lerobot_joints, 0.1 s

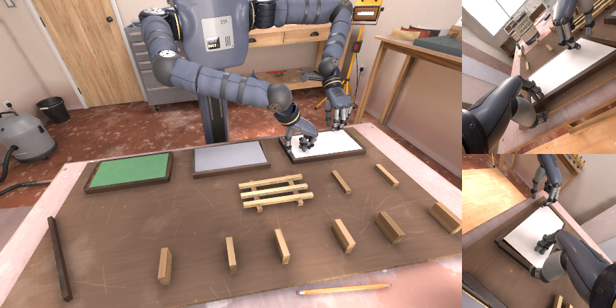R joints 78 6 -95 59 105 -52 -42, 576 91 46, 0 -6 -100, 5 100 -6, 35, tips 15 22 125, 23 71 125, 6 72 125, -10 40 66, -21 39 59. L joints 85 73 -116 117 21 -32 73, 509 297 41, 18 -5 -98, -96 22 -18, 32, tips 15 -24 124, 24 -71 125, 6 -71 125, -10 -40 66, -21 -39 60. Torso joints 633. Base. Camera 1025 -285 482, -74 24 -63, 36 93 -6
{"right_j1.pos": 78.1, "right_j2.pos": 5.8, "right_j3.pos": -94.5, "right_j4.pos": 59.0, "right_j5.pos": 104.8, "right_j6.pos": -51.7, "right_j7.pos": -42.1, "right_grip.pos": 36, "right_thumb_x.pos": 15.0, "right_thumb_y.pos": 21.8, "right_thumb_z.pos": 124.5, "right_index_x.pos": 23.5, "right_index_y.pos": 71.0, "right_index_z.pos": 124.9, "right_middle_x.pos": 5.9, "right_middle_y.pos": 72.1, "right_middle_z.pos": 124.9, "right_ring_x.pos": -10.0, "right_ring_y.pos": 39.9, "right_ring_z.pos": 65.9, "right_little_x.pos": -21.4, "right_little_y.pos": 38.7, "right_little_z.pos": 59.3, "left_j1.pos": 84.8, "left_j2.pos": 73.1, "left_j3.pos": -116.4, "left_j4.pos": 116.9, "left_j5.pos": 20.8, "left_j6.pos": -32.4, "left_j7.pos": 73.1, "left_grip.pos": 34, "left_thumb_x.pos": 14.5, "left_thumb_y.pos": -23.6, "left_thumb_z.pos": 124.4, "left_index_x.pos": 23.9, "left_index_y.pos": -70.6, "left_index_z.pos": 125.3, "left_middle_x.pos": 6.2, "left_middle_y.pos": -71.3, "left_middle_z.pos": 124.8, "left_ring_x.pos": -9.8, "left_ring_y.pos": -40.5, "left_ring_z.pos": 66.0, "left_little_x.pos": -21.1, "left_little_y.pos": -39.4, "left_little_z.pos": 59.6, "t1.pos": 633.1, "forward.pos": 0.0, "left.pos": 0.0, "turn_left.pos": 0.0}

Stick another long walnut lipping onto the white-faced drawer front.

{"right_j1.pos": 77.9, "right_j2.pos": 5.5, "right_j3.pos": -94.6, "right_j4.pos": 58.5, "right_j5.pos": 104.8, "right_j6.pos": -51.9, "right_j7.pos": -42.3, "right_grip.pos": 37, "right_thumb_x.pos": 15.1, "right_thumb_y.pos": 22.0, "right_thumb_z.pos": 124.0, "right_index_x.pos": 23.6, "right_index_y.pos": 71.7, "right_index_z.pos": 125.1, "right_middle_x.pos": 5.9, "right_middle_y.pos": 72.3, "right_middle_z.pos": 125.0, "right_ring_x.pos": -10.0, "right_ring_y.pos": 39.9, "right_ring_z.pos": 65.9, "right_little_x.pos": -21.2, "right_little_y.pos": 38.6, "right_little_z.pos": 59.3, "left_j1.pos": 84.5, "left_j2.pos": 73.2, "left_j3.pos": -116.7, "left_j4.pos": 116.8, "left_j5.pos": 21.0, "left_j6.pos": -32.2, "left_j7.pos": 73.0, "left_grip.pos": 33, "left_thumb_x.pos": 14.3, "left_thumb_y.pos": -23.3, "left_thumb_z.pos": 124.4, "left_index_x.pos": 23.5, "left_index_y.pos": -69.6, "left_index_z.pos": 125.4, "left_middle_x.pos": 6.3, "left_middle_y.pos": -69.3, "left_middle_z.pos": 125.8, "left_ring_x.pos": -9.9, "left_ring_y.pos": -40.8, "left_ring_z.pos": 66.0, "left_little_x.pos": -20.6, "left_little_y.pos": -39.4, "left_little_z.pos": 59.1, "t1.pos": 632.6, "forward.pos": 0.0, "left.pos": 0.0, "turn_left.pos": 0.0}
